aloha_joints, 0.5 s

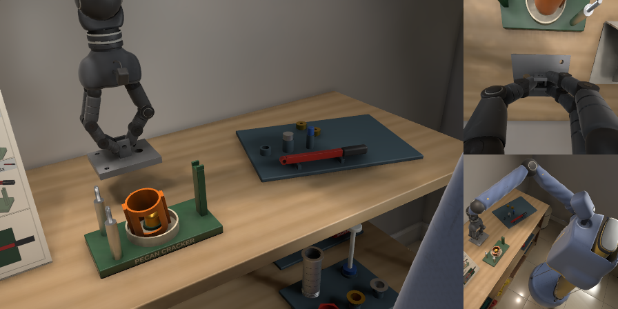R joints 122 -11 -114 80 -64 37 94, 712 311 127, -2 2 -100, 1 100 2, 15, tips 0 -19 175, 15 18 177, -15 18 177. Torso joints 571. Camera -75 464 481, 79 -40 -46, -47 -88 -4
[2.128, -0.194, -1.982, 1.397, -1.114, 0.644, 1.636, 0.10, 0.000, -0.019, 0.175, 0.015, 0.018, 0.177, -0.015, 0.018, 0.177, 0.571]

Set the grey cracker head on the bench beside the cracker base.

[2.047, -0.201, -2.017, 1.427, -1.062, 0.547, 1.673, 0.00, 0.000, 0.001, 0.166, 0.015, 0.001, 0.170, -0.015, -0.001, 0.169, 0.571]
